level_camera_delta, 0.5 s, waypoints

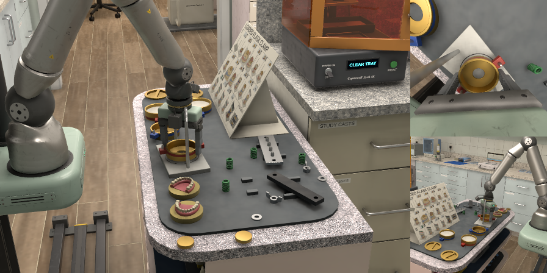R -82 695 1355, 0 100 0, 94 0 -35, 87. Base. Camera 741, -1 44 90, 100 3 0

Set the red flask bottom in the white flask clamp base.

R499505500500501500492 B500500500
